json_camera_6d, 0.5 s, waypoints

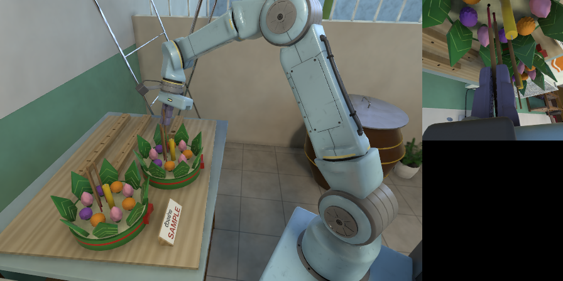R -141 -62 732, -24 93 28, 79 35 -50, 4. Base. Camera 547, 1 -83 -56
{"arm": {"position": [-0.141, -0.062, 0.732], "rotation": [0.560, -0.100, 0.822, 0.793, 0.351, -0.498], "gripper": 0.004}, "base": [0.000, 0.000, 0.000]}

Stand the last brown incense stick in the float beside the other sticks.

{"arm": {"position": [-0.143, -0.057, 0.734], "rotation": [0.561, -0.099, 0.822, 0.793, 0.349, -0.499], "gripper": 0.001}, "base": [0.000, 0.000, 0.000]}
